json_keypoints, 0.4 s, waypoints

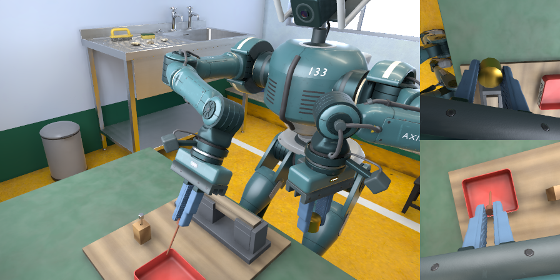R 576 70 167, 49 0 -87, -2 -100 0, 10. L 418 249 182, 0 0 -100, 96 -28 0, 29. Base. Camera 851 422 563, -62 -64 -46, -72 69 2
{"right": {"points": [517.8, 70.0, 272.3, 576.4, 84.8, 167.5, 575.9, 54.3, 167.4]}, "left": {"points": [417.3, 249.1, 301.8, 441.2, 242.5, 181.9, 393.9, 256.1, 181.8]}, "base": [0.0, 0.0, 0.000]}

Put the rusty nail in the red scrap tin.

{"right": {"points": [528.8, 76.1, 230.6, 597.1, 86.4, 132.0, 596.8, 66.4, 131.8]}, "left": {"points": [417.3, 248.9, 302.2, 427.2, 246.3, 182.2, 407.9, 251.9, 182.2]}, "base": [0.0, 0.2, 0.000]}
